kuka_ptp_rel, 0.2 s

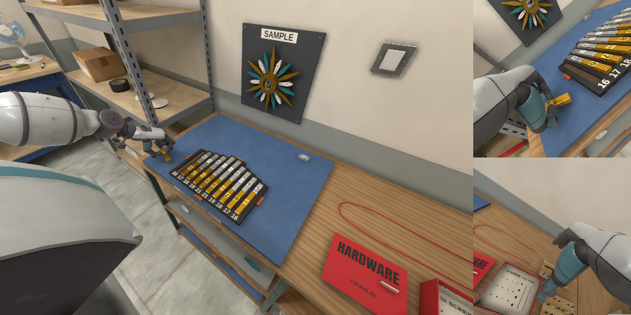R joints 14 90 20 130 -106 72 -138, 556 -414 320, 0 0 -100, 100 0 0, 119, tips 21 -14 152, 30 130 154, 6 130 155. L joints 88 109 -101 103 134 -20 -57, 436 699 48, 12 -3 -99, -96 23 -12, 4, tips 24 -40 134, 27 -75 136, 9 -54 84. Torso joints 498. Base. Head 39 44. Camera 168 51 619, 56 45 -70, 63 -78 0

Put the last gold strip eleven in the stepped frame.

R: PTP_REL {A1 -0.07, A2 0.26, A3 -0.08, A4 -0.03, A5 0.05, A6 -0.22, A7 0.13}
L: PTP_REL {A1 3.13, A2 -0.12, A3 0.18, A4 -0.68, A5 1.18, A6 -7.08, A7 -5.87}
L: GRIP(0.0)
L: SET_middle({middle_x 0.0, middle_y 0.0, middle_z -2.0})
